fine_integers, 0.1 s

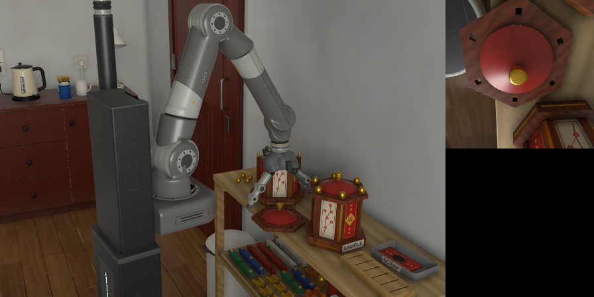R 456 2 85, 5 -1 -100, 99 -13 5, 152, tips 0 -111 164, 30 111 165, 0 111 165, -30 112 165. Base. Camera -559 -1283 826, 49 81 -33, 85 -52 0
45555,175,8490,23319,20457,538,15230,0,-11144,16358,3034,11144,16468,0,11092,16532,-3034,11197,16454,0,0,0

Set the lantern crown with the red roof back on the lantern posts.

45555,123,4148,23311,20458,550,15230,0,-9759,17336,3034,10026,17200,0,10125,17205,-3034,10167,17132,-3,0,-5
